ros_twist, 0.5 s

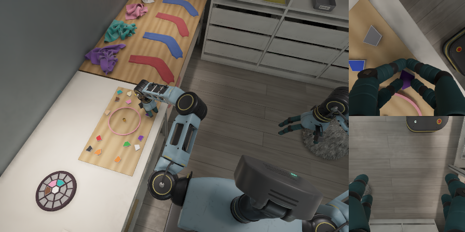R 412 -213 1091, 0 0 -100, 0 100 0, 112, tips 19 -66 131, 19 66 131, -19 66 131, -19 -66 131. L 477 448 837, 8 -6 -99, -64 -77 0, 0, tips 19 5 129, 19 -7 129, -19 -13 130, -19 14 129. Base. Camera -54 178 1791, 49 12 -86, 28 -96 2

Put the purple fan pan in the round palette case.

right_twist: {linear: {x: 0.000, y: 0.000, z: 0.000}, angular: {x: 0.00, y: 0.00, z: 0.00}}
right_gripper: {position: 0.112}
right_thumb: {thumb_x: 0.000, thumb_y: 0.000, thumb_z: 0.000}
right_index: {index_x: 0.000, index_y: 0.000, index_z: 0.000}
right_middle: {middle_x: 0.000, middle_y: 0.000, middle_z: 0.000}
right_ring: {ring_x: 0.000, ring_y: 0.000, ring_z: 0.000}
left_twist: {linear: {x: -0.204, y: 0.126, z: 0.036}, angular: {x: 0.00, y: -0.01, z: 1.28}}
left_gripper: {position: 0.000}
left_thumb: {thumb_x: 0.000, thumb_y: -0.011, thumb_z: -0.004}
left_index: {index_x: 0.000, index_y: 0.011, index_z: -0.008}
left_middle: {middle_x: 0.000, middle_y: 0.012, middle_z: -0.008}
left_ring: {ring_x: 0.000, ring_y: -0.012, ring_z: -0.006}
cmd_vel: {linear: {x: 0.000, y: 0.000}, angular: {z: 0.000}}
